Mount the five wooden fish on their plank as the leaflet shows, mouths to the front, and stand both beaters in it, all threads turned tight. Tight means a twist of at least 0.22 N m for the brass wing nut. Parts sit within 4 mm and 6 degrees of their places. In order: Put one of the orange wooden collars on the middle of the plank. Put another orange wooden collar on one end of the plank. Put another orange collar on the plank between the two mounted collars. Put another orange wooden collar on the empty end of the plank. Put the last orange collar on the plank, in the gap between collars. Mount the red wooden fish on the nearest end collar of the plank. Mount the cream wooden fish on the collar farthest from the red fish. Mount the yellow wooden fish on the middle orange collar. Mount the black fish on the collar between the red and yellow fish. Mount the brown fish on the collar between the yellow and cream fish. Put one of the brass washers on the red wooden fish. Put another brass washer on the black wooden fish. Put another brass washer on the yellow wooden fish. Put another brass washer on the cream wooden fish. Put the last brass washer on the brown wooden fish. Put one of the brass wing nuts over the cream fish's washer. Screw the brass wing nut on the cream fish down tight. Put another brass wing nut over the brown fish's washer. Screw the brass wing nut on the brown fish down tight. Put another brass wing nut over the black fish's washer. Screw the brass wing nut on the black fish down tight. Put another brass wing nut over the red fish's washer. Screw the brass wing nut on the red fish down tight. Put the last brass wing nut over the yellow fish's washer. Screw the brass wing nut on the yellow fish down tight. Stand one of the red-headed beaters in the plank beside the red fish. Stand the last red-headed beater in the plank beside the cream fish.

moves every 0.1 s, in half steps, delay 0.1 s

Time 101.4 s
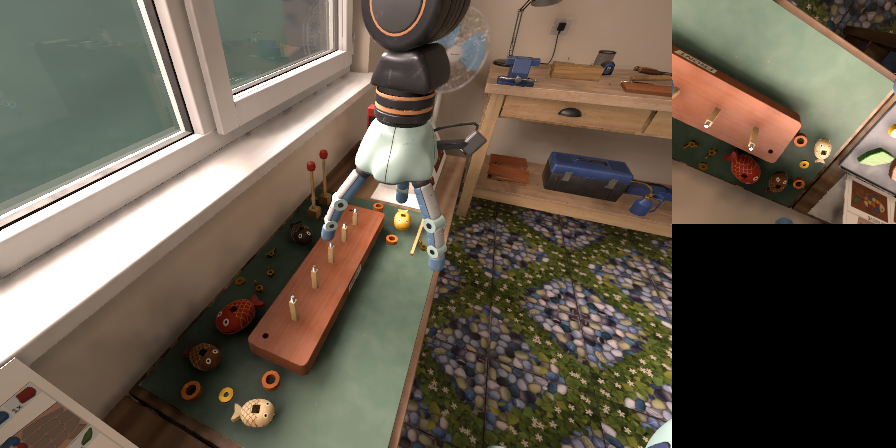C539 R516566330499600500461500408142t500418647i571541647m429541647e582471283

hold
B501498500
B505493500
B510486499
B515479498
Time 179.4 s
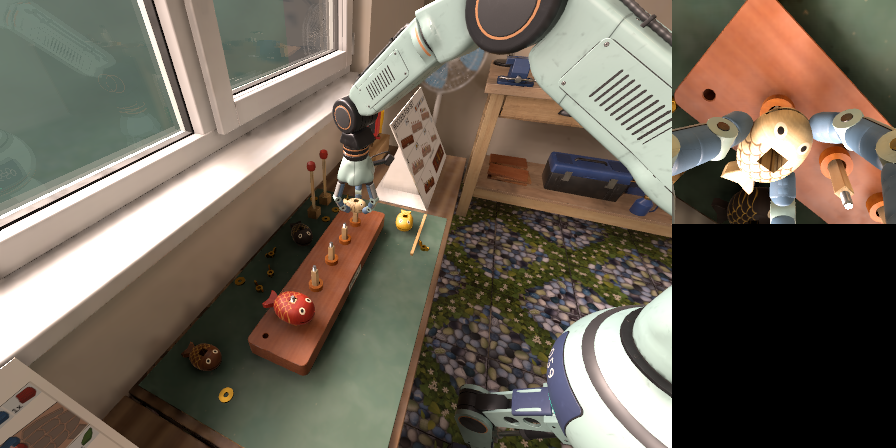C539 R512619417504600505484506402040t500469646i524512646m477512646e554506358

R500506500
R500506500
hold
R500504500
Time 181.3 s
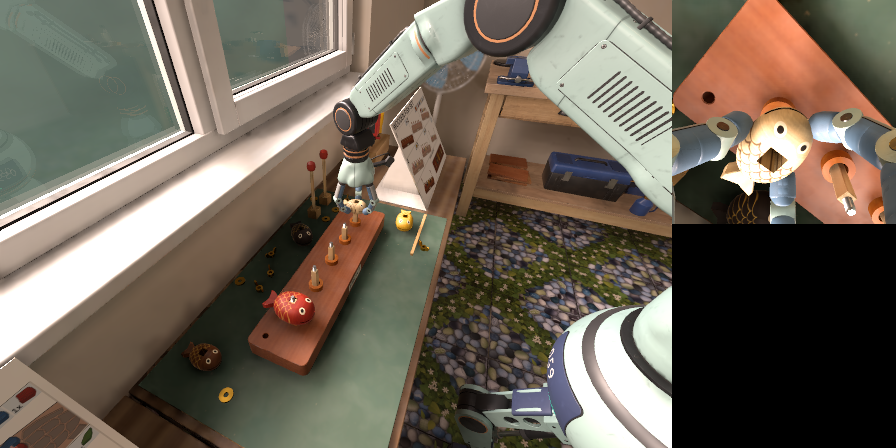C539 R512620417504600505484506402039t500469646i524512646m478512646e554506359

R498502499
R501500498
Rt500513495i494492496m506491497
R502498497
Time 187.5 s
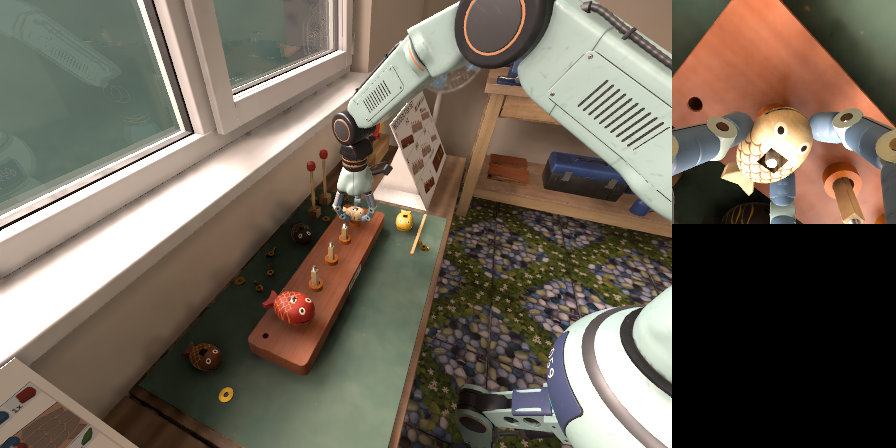C539 R512625416505600505484506401040t500469646i524512646m477512646e552510360

R500504500
hold
R500502500
R500502500
R500504500
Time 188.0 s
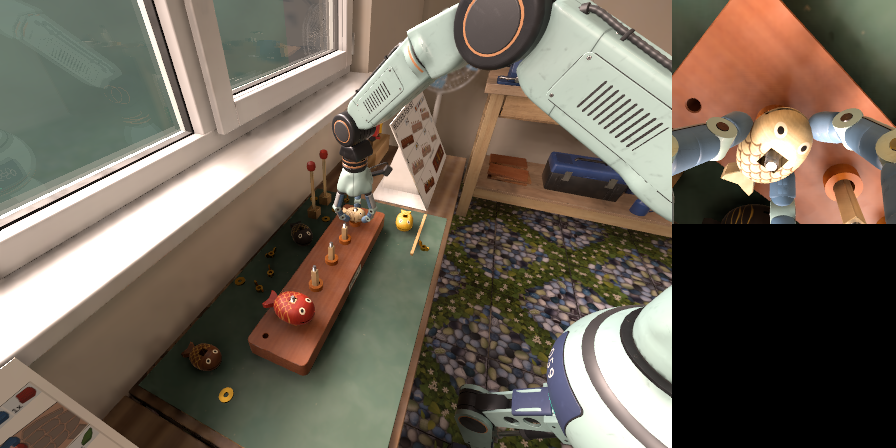C539 R512626416505600505484506401040t500469646i524512646m477512646e552510360

R500504500
R500504500
hold
R500502500
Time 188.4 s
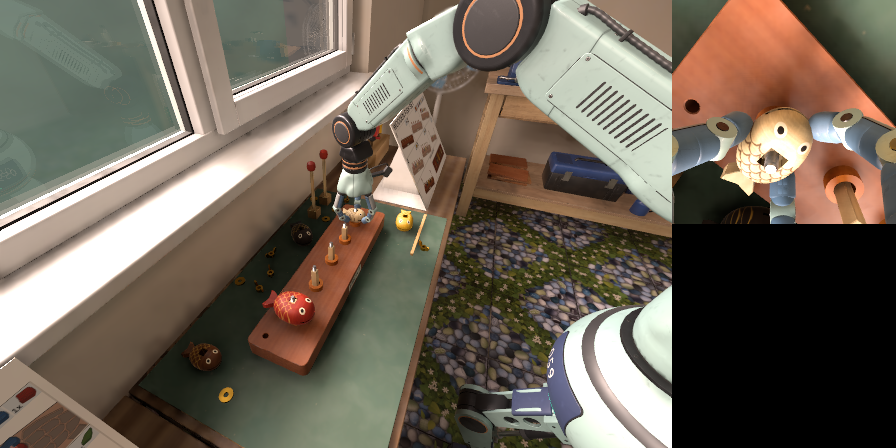C539 R512627416505600505484505401040t500469646i524512646m477512646e552511360

R500504500
hold
R500504500
hold
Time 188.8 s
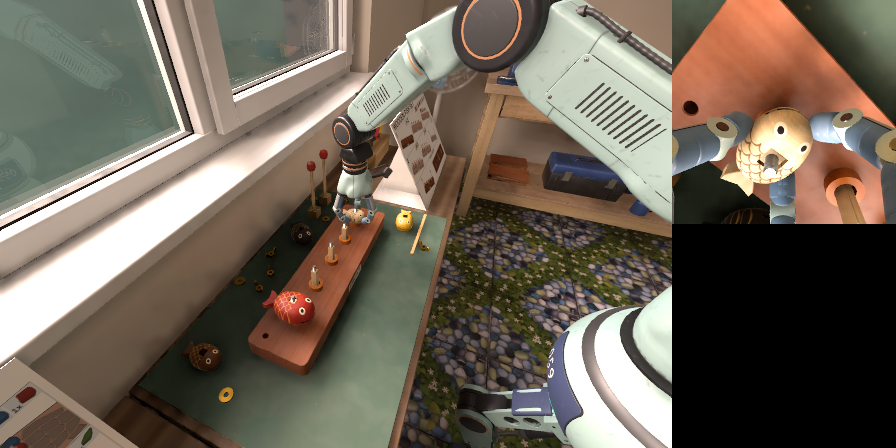C539 R512627416505600505484505401040t500469646i524512646m477512646e552511360

R500504500
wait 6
R500502500
hold
R500500500
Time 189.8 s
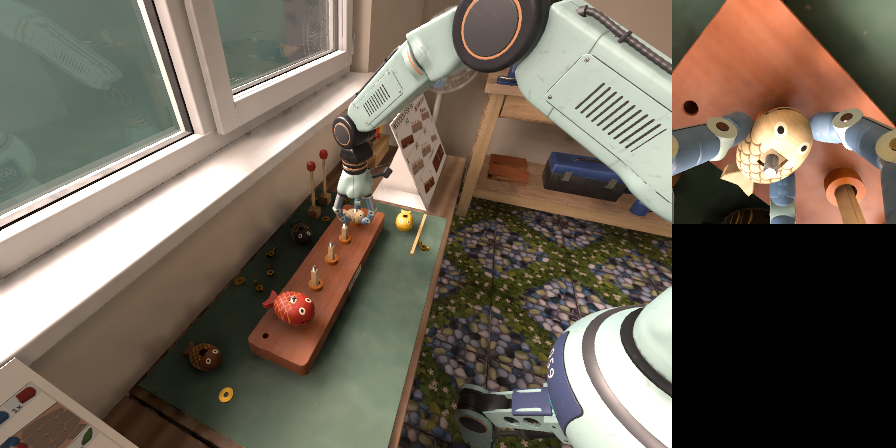C539 R512627416505600505484505401040t500469646i524512646m477512646e552511360

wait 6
Rt500510497i495494497m505493497
Rt500503499i498498499m502498499
Rt500499500i501501500m499501500
Rt500497500i503502500m497502500
Rt500495500i505502500m495502500
Rt500494500i507505500m491505500
Rt500496500m493504500
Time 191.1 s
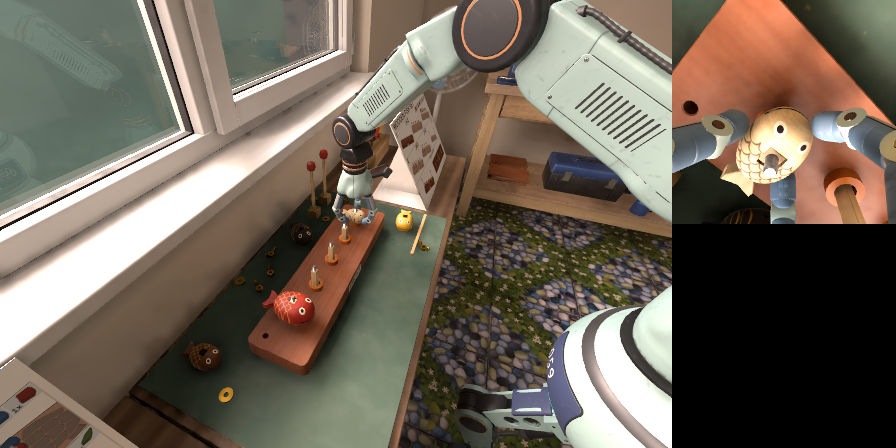C539 R512627416505600505484506401048t500465646i527514646m474514646e552511360

Rt500500501i503503500m496503500
Rt500502500
hold
hold
R500478500500510500500i500501500m500501500
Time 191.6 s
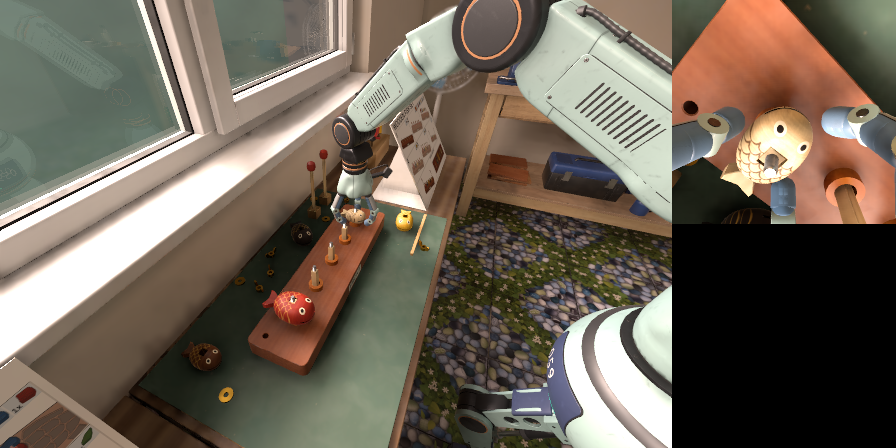C539 R512627416505600505484506401056t500464646i531518646m469518646e552511360

R504456501501522503500t500499500
R518446505501540503500
R538446511499558504500t500493500i506503500m494503500
R563464520499572504500i506503500m494503500
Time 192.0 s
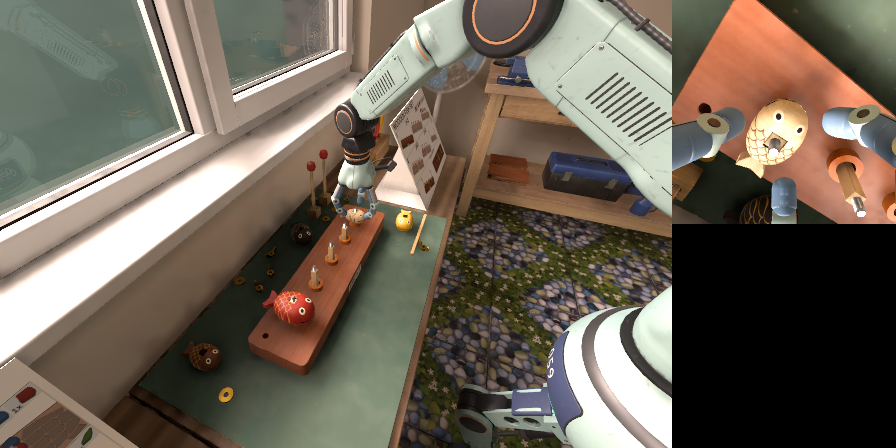C539 R514618417504600504462505408057t500463646i531518646m469518646e556504359

R581488529499580504500i506503500m494503500
R587510531499582504500
R587522531499582504500
R581536529498580503500
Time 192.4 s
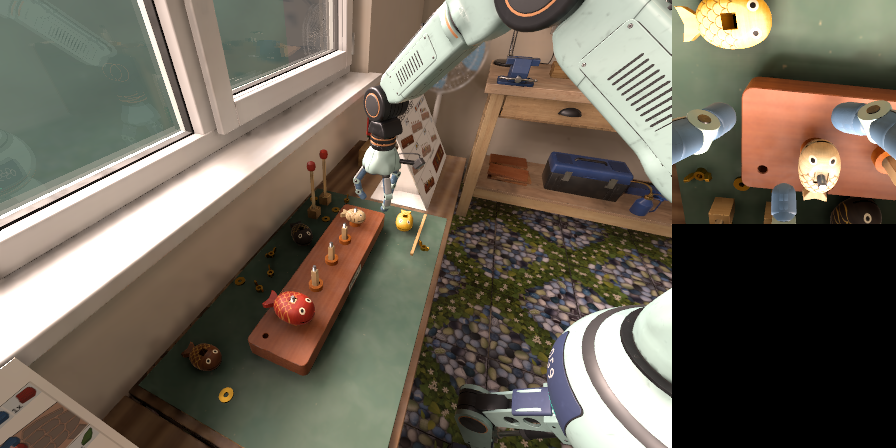C539 R532617423501600502416502446070t500457646i537521646m463521646e565500363

R572546525499578502500
R548548517499562502500
R525542509499542502500
R512526503500522500500
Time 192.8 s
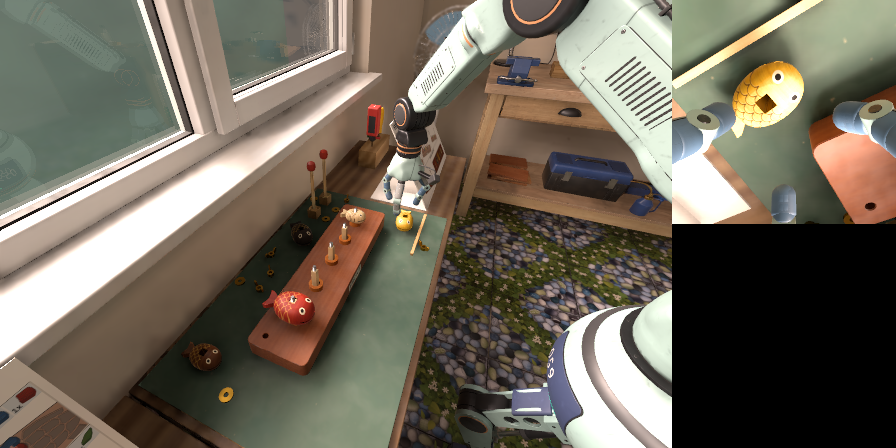C539 R545626428500600500400500496071t500457646i538522646m462522646e569505369

hold
hold
hold
R504522493498506499500
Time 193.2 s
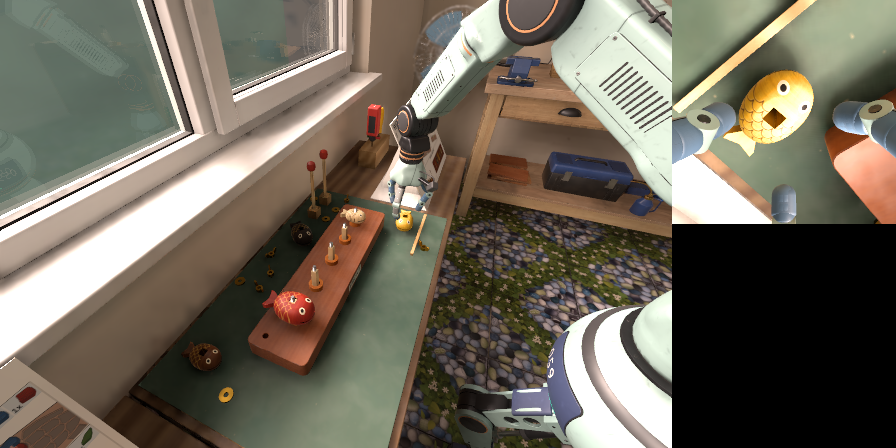C539 R546628428500600500400500502071t500457646i538522646m462522646e569505370

R509544489498512499500t500504500i496498500m504498500
R507552493
R504546498500504500500t500504500
R500530500t500504500i496498500m504498500
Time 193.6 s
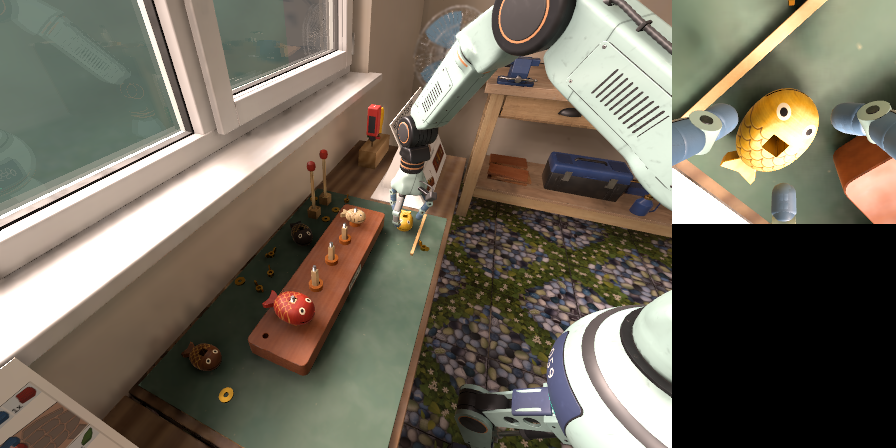C539 R547637427500600499400500507064t500460646i535520646m465520646e568511373

R500510500t500504500i496498500m504498500
Rt500504500i496498500m504498500
Rt500504500i496498500m504498500
Rt500504500i496498500m504498500
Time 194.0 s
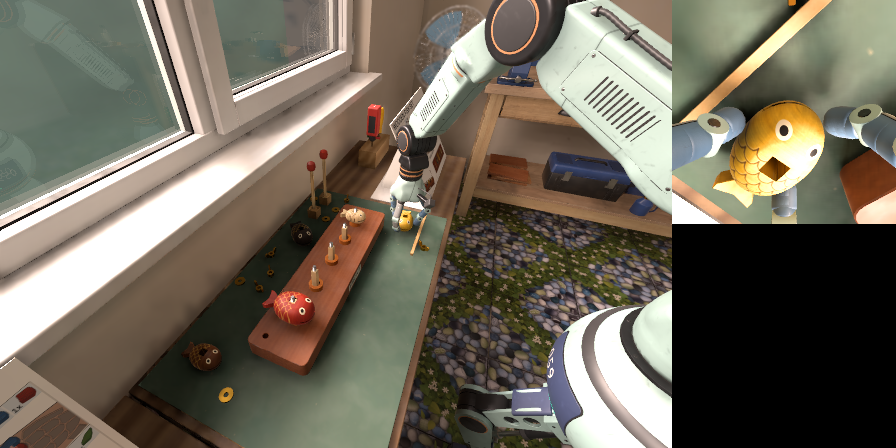C539 R547640427500600500400500508055t500465646i531518646m469518646e568512373

Rt500499500i496498500m499500500
Rt500502499i497498499m503498499
Rt500506498i492495497m509494497
Rt500512497i489493496m514492496
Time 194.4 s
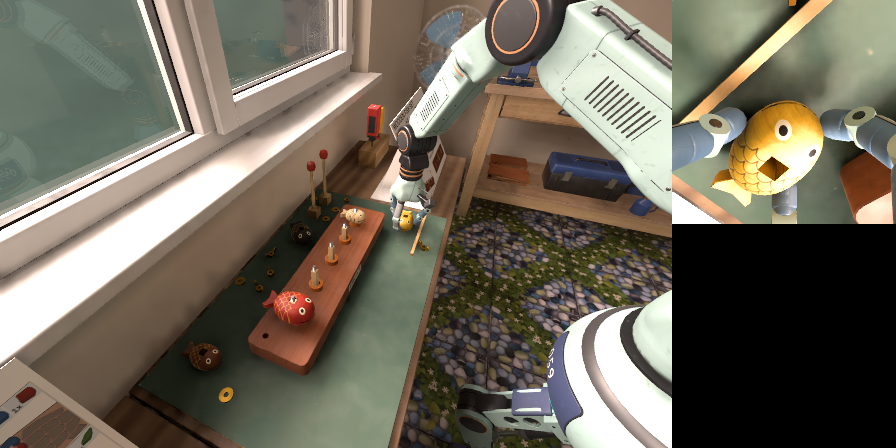C539 R547640427500600500400500508053t500465646i528517646m470518646e568512373

Rm513492496
hold
Ri491493497m509491497
Ri491492497
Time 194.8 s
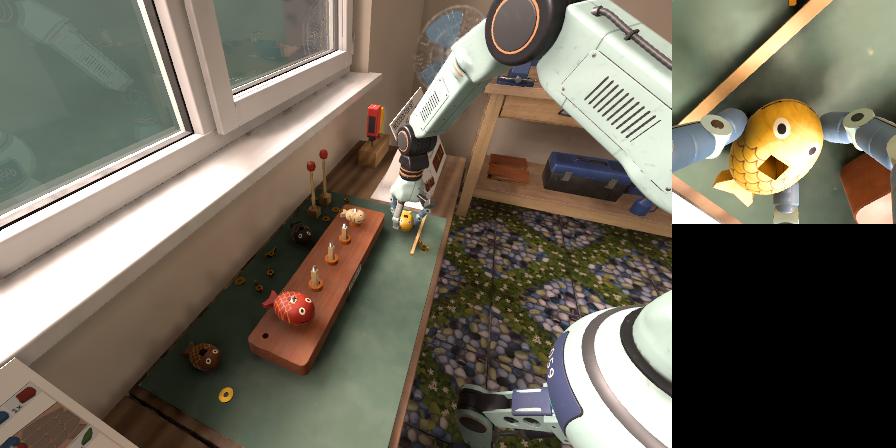C539 R547640427500600500400500508050t500465646i527517646m472518646e568512373

hold
R501496498500498500500
R502474489500490500500
R502450475500480500500
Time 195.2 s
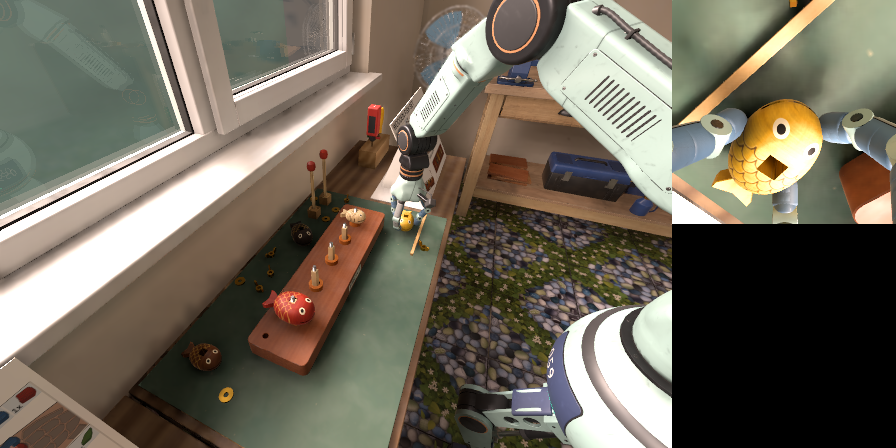C539 R548637426500600500400500505050t500465646i527517646m472517646e568510372

R486436445500462500500i493491497m509491496
R464436419500444500500
R445442412500436500500
R431450412498434499500
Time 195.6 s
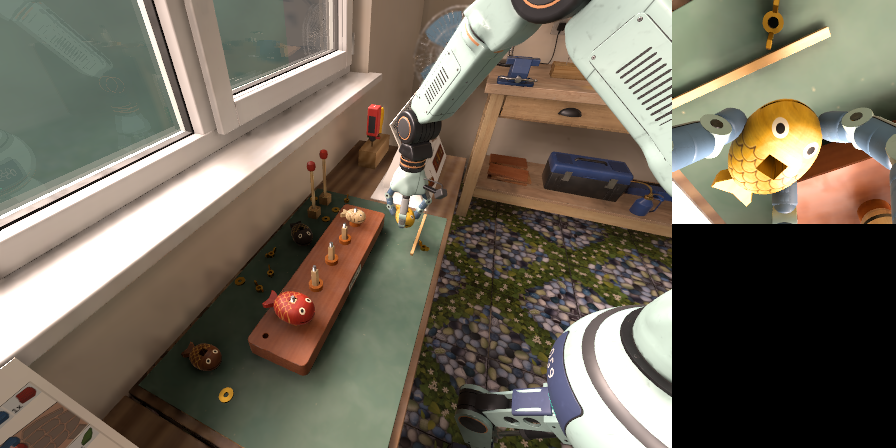C539 R541624410500600501405500468050t500465647i527516646m472517646e566495359

R420456414498434499500
R415460418498436499500
R410464422498434499500m508490497
R405470426498436499500
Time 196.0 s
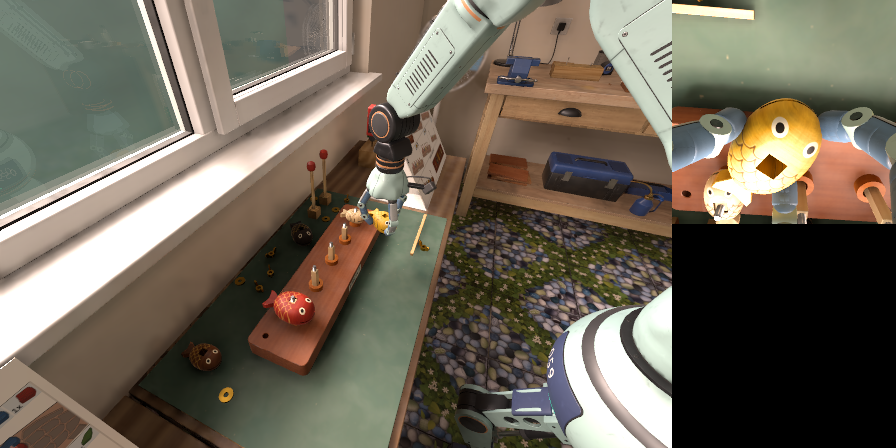C539 R523615392501600501433501426050t500465647i527516646m472517646e560489346

R398474433500436500500
R397480442500438500500
R413490462498450499500
R433500478497464501500
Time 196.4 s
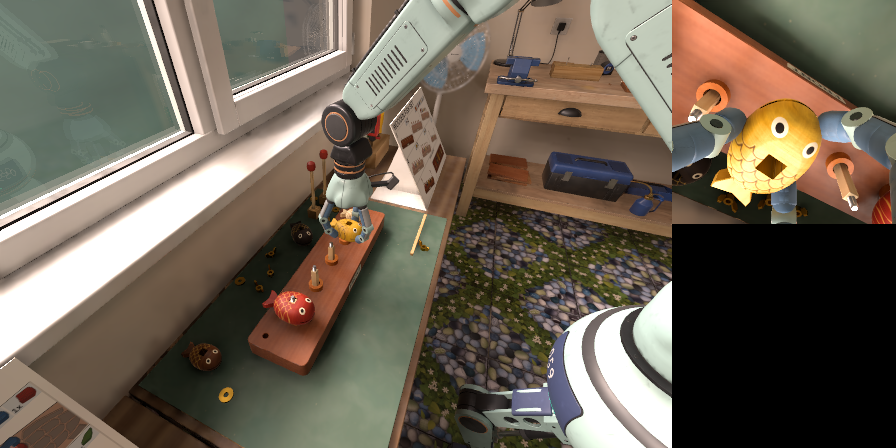C539 R501611380502600502472502404050t500465647i527516646m472516646e552491339

R462504492499482502500i494491498m507491497
hold
hold
R502498501499500502500
